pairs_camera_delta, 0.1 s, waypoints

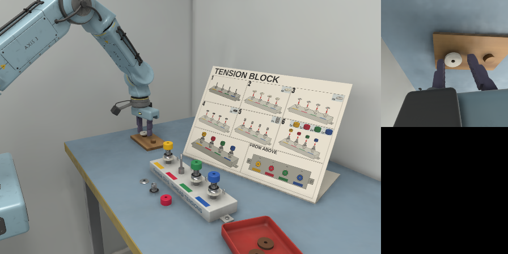R -175 10 1138, -1 94 33, 74 23 -63, 41. Camera 427, 0 -94 -34

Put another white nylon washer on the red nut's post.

position x=-1 y=-1 z=+0 grip=-40
